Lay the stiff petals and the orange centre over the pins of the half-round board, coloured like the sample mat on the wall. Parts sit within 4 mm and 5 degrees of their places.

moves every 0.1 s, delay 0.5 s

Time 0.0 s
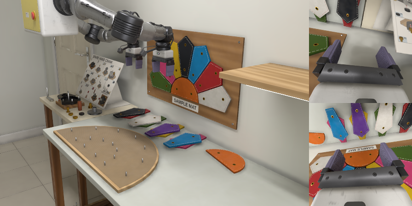C518 R510587624500600500441500581094e475527551 L470597711500600500441500581094e406556761

hold
R500501500 L498498500
R499504501 L495495500
R495512503 L484487501
R491521506 L470477504
R488530508500501500500 L457470512e480487533
R486536510 L448468521e476472546
R486538511500501500500 L445470530e468468551
R485538510 L444474536e458475547
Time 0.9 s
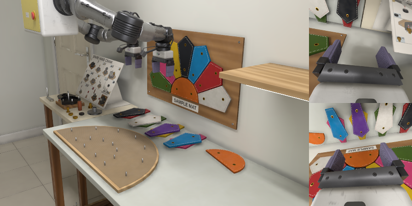C518 R510588624500600500441500581094e475527551 L469595711500600500441500581094e406556762

R485538509500501500500 L445478541
R485539510 L447481545
R485539511500501500500 L449485549
R485538510 L450488551
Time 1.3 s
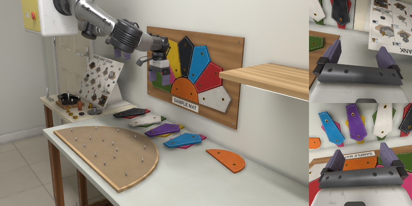C518 R504603628500600500442500582094e473539554 L448582719501600500441500581094e395547780

R485537509500501500500 L452490551
R487535508 L457492549
R489529507 L465494541
R492522506 L474496532
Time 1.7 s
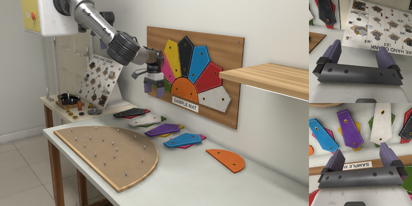C518 R498619632500600500443500582094e469551559 L426573737501600500441500581094e371540796

R495514504 L483498520
R498507502 L491499511
R500503500500501500500
L500500501
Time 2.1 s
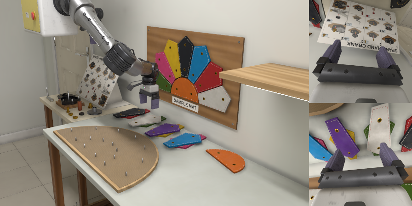C518 R492633636500600500444500583094e465560563 L408570756500600500441500581094e342530803

R500500500
hold
hold
B500496500
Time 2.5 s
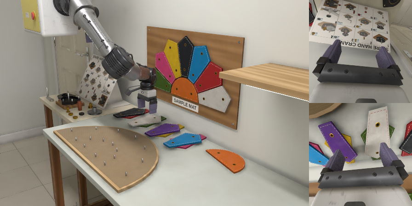C518 R491637637500600500444500583094e464563565 L403569762500600500441500581094e333527804

B500487500
B500473500
B500460500
B500449500
B500441501
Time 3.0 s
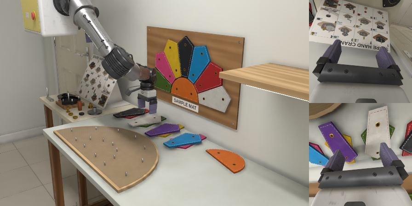C518 R491637637500600500445500583094e464563565 L403569762500600500441500581094e333527803

B500436501
B500433500
B499435500
B499439500
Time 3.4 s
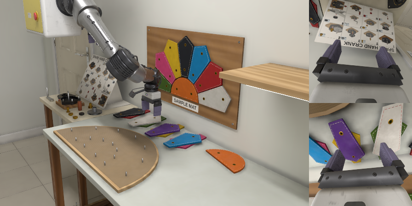C518 R500637625500600500445500583094e473563553 L412569750500600500441500581094e342527791

B500446501
B501456500
B500468500
B499481500
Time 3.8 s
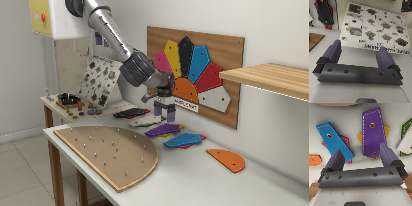C518 R516637602500600500445500583094e489563531 L428569728500600500441500581094e358527769

hold
hold
hold
hold
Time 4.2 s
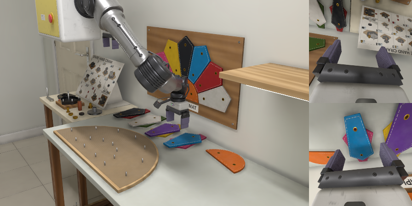C518 R528637586500600500445500583094e500563515 L440569712500600500441500581094e369527754

hold
hold
hold
hold
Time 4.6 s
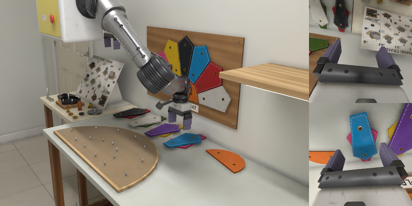C518 R528637586500600500445500583094e501563514 L440569711500600500441500581094e370527752

R500503500
R500507501
R499516501
R498525501
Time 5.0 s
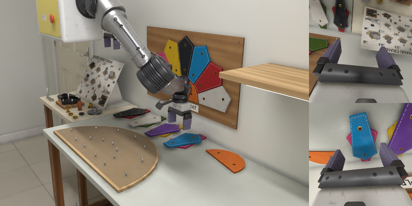C518 R528637586500600500445500583094e501563514 L440569711500600500441500581094e370527752

R497528501
R498524502
R500516501
R500508501
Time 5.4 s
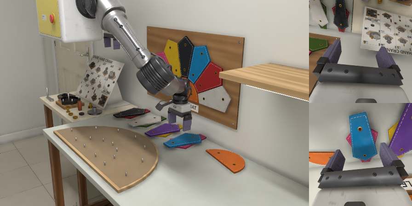C518 R528641586500600500445500583094e500565515 L440569711500600500441500581094e370527752

R500503500
hold
hold
hold
